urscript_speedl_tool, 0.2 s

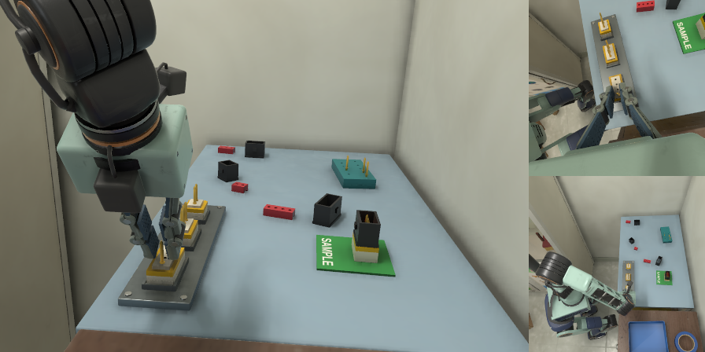R -107 238 465, 3 85 53, 100 0 -5, 14. Base. Camera 301, 1 32 95, 100 -4 0

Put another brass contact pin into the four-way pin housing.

speedl(in_tool([0.000, 0.000, 0.000, 0.00, 0.00, 0.00]), a=5)
rq_move(229)
set_base([0.000, 0.000, 0.00])
